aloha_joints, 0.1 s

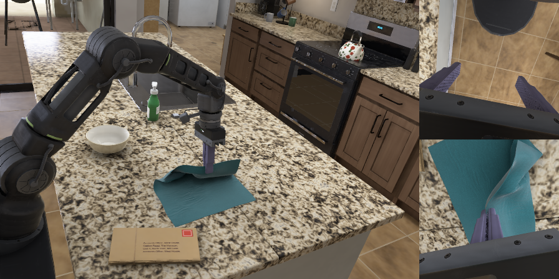R joints 74 15 -2 84 -16 64 19, 126 -704 81, -18 0 -98, 98 2 -18, 2. L joints -64 24 -24 97 -6 74 43, 387 -59 214, 0 0 -100, 0 100 0, 110. Torso joints 579. Camera -646 -221 697, 74 -46 -49, -46 -88 13
[-1.113, 0.413, -0.414, 1.700, -0.104, 1.293, 0.750, 1.00, 1.297, 0.259, -0.031, 1.474, -0.275, 1.118, 0.335, 0.02, 0.579]

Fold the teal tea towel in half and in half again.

[-1.113, 0.413, -0.414, 1.701, -0.104, 1.293, 0.751, 1.00, 1.297, 0.259, -0.032, 1.474, -0.277, 1.119, 0.336, 0.00, 0.579]
